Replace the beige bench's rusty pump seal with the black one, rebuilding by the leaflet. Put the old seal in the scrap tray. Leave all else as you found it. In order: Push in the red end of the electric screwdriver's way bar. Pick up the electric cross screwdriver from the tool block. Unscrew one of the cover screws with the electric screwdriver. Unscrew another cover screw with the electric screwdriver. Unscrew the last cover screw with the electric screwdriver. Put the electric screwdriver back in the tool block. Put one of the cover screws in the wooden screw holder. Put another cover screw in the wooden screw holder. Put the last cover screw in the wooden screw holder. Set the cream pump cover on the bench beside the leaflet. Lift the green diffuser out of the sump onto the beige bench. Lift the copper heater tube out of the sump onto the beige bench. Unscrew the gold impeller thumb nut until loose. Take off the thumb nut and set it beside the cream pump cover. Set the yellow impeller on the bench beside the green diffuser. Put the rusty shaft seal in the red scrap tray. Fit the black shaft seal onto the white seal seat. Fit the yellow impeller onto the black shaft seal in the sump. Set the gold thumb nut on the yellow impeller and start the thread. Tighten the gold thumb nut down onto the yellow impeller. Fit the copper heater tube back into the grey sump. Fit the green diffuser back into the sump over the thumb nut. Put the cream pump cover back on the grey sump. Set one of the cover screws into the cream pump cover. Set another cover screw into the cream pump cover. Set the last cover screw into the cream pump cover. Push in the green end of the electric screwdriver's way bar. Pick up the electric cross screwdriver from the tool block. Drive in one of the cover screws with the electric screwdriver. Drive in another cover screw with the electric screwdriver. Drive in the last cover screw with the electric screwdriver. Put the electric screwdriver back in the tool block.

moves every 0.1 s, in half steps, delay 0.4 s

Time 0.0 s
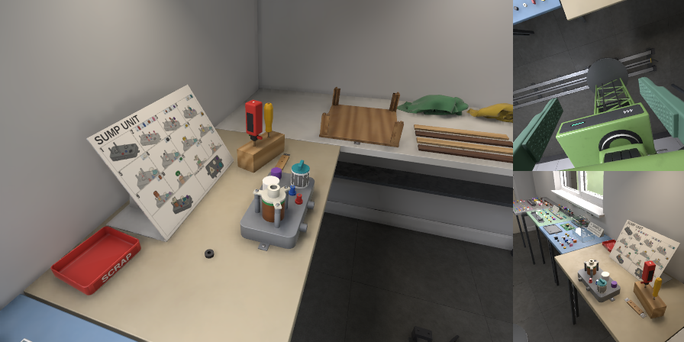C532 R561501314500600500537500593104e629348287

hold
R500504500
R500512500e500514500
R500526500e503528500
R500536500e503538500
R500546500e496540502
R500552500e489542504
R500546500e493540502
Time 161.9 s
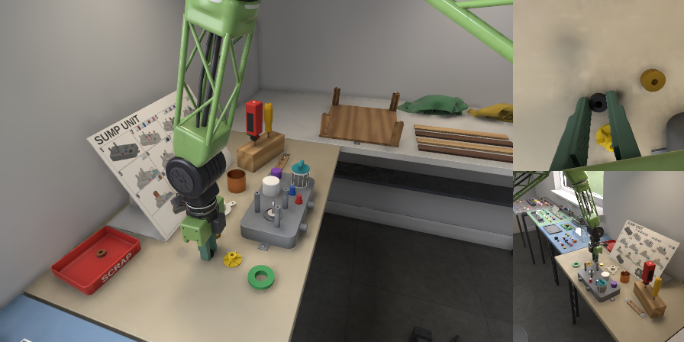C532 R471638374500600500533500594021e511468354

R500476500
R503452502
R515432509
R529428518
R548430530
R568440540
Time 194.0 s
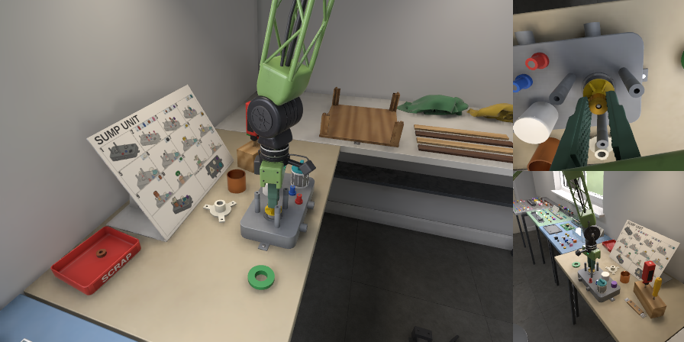C532 R510619398500600500479500402020e541447372

hold
hold
R500500500500494500500
R500500500500476500500
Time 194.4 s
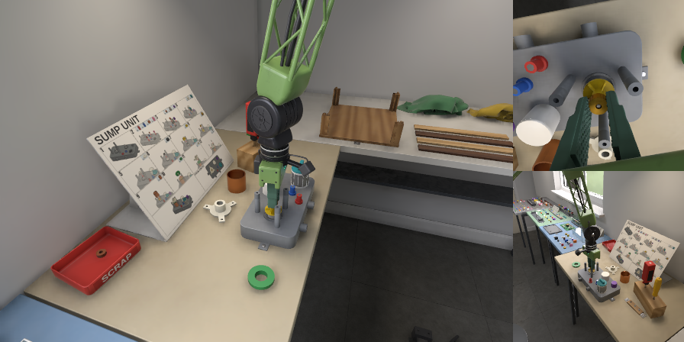C532 R509619398500600500476500403021e541447372

R500500500500454500500
R500500500500436500500
R500500500500424500500
R500500500500422500500
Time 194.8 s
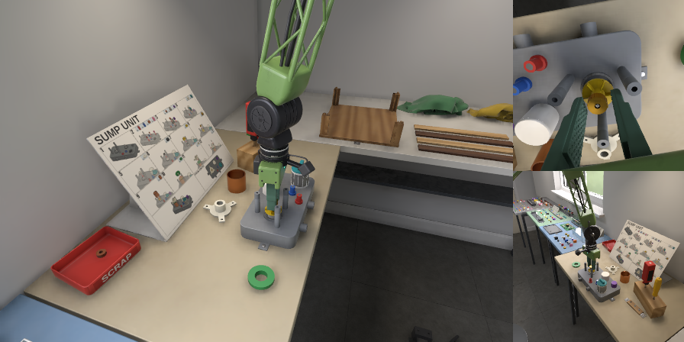C532 R509619398500600500478500402031e541447372

R500500500500422500500
R500500500500422500500
R500500500500422500500
R500500500500420500500
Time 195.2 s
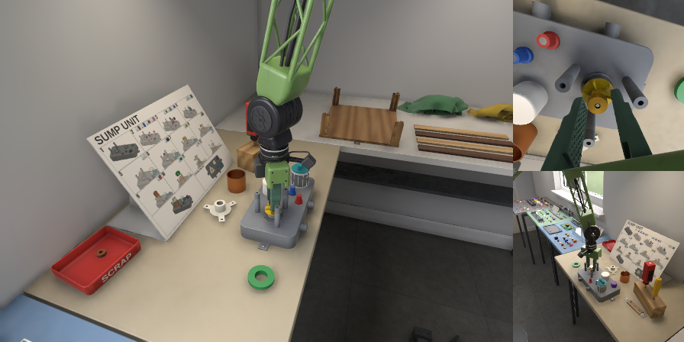C532 R509619398500600500524500403031e541447372

R500500500500420500500
R500500500500422500500
R500500500500422500500
R500500500500422500500
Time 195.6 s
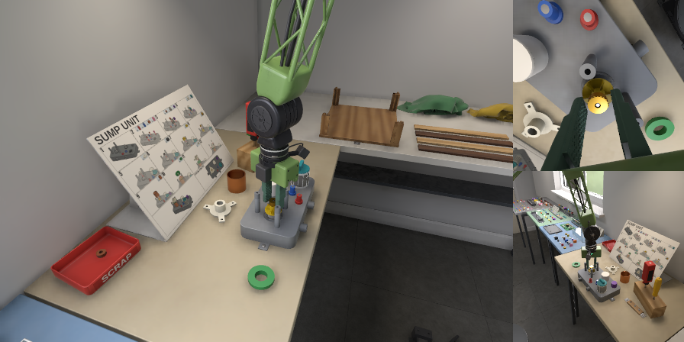C532 R509619398500600500575500434031e541447372

R500500500500422500500
R500500500500422500500
R500500500500420500500
R500500500500420500500
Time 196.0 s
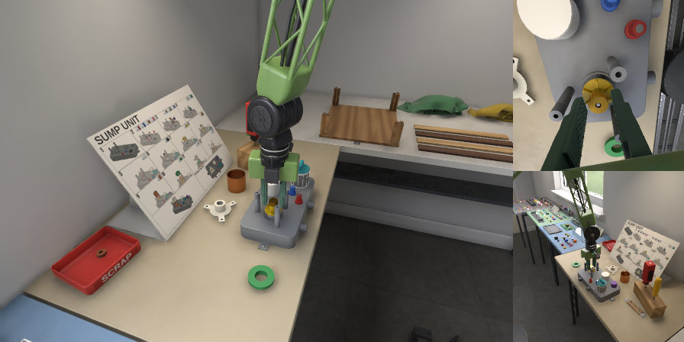C532 R509619398500600500599500489031e541447372

R500500500500422500500
R500500500500422500500
R500500500500422500500
R500500500501422498500
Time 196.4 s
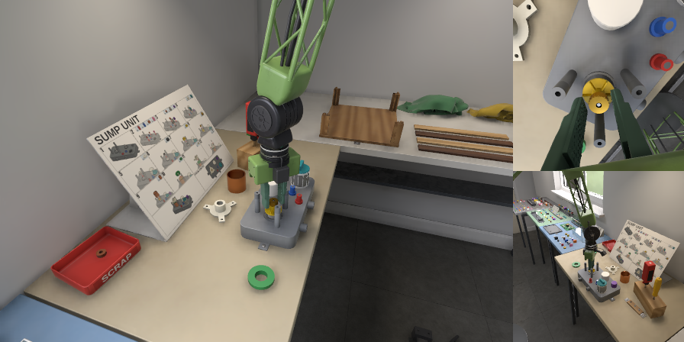C532 R509619398500600500588500548031e541447372

R500500500501420498500
R500500500500420500500
R502500501500422500500
R500500500500422500500
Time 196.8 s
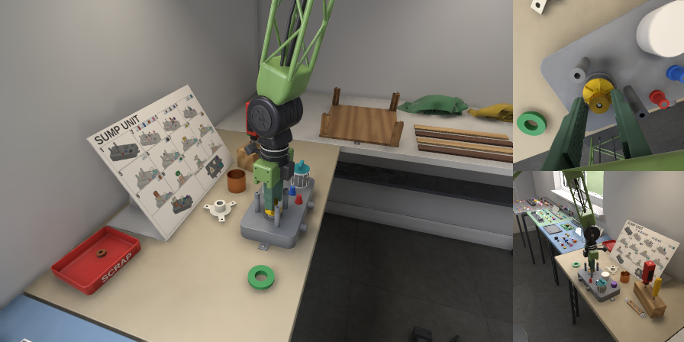C532 R509619398500600500545500589031e541447372

R498500499500422500500
R500500500500422500500
R500500500500422500500
R500500500500422500500
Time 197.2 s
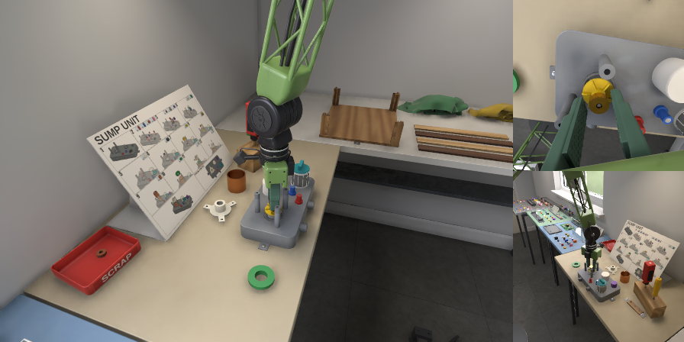C532 R509619398500600500485500599031e541447372

R500500500500420500500
R500500500500420500500
R500500500500422500500
R500500500500422500500
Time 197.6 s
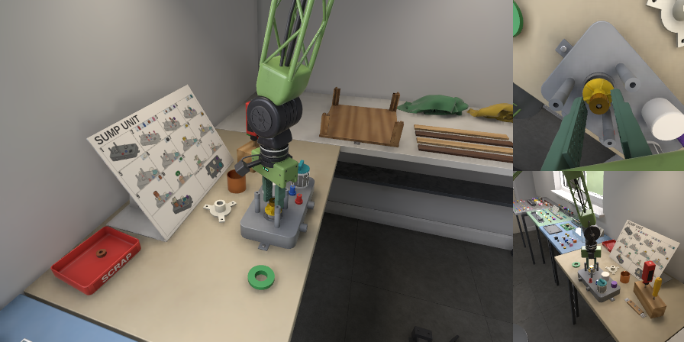C532 R509619398500600500431500573031e541447372

R500500500500422500500
R500500500500428500500
R500500500500438500500
R500500500500458500500
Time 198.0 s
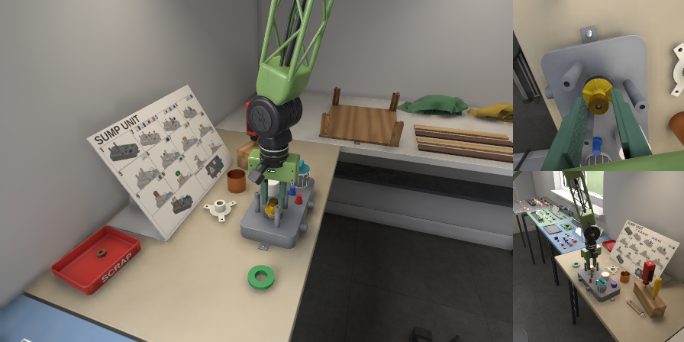C532 R509619398500600500402500520031e541447372

R500500500500482500500
R500500500500496500480
hold
hold
